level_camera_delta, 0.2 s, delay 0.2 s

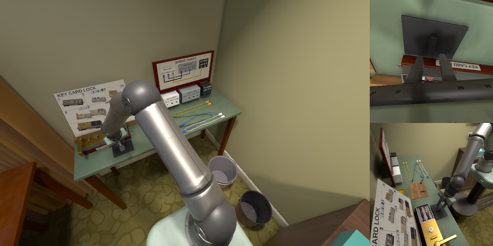R -390 686 499, -21 93 31, -74 5 -67, 28. Camera 1531, 0 72 70, 100 0 0

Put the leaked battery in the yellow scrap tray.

R496480512496468490493
